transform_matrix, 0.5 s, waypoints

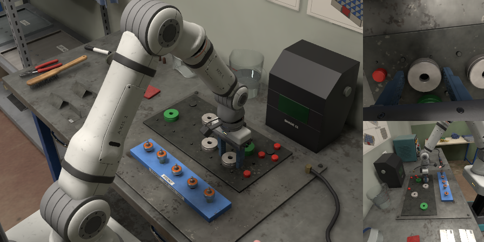R 552 -10 938, 1 0 -100, 11 99 0, 59. Base. Camera -208 -612 1823, 55 57 -61, 69 -72 -5
matrix: -0.994 0.109 0.007 0.552 0.109 0.994 -0.001 -0.010 -0.007 0.000 -1.000 0.938; gripper: 0.059
base: 0.000 0.000 0.000

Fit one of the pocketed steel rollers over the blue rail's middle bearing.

matrix: -0.992 0.125 0.003 0.553 0.125 0.992 -0.005 -0.010 -0.004 -0.004 -1.000 0.942; gripper: 0.035
base: 0.000 0.000 0.001
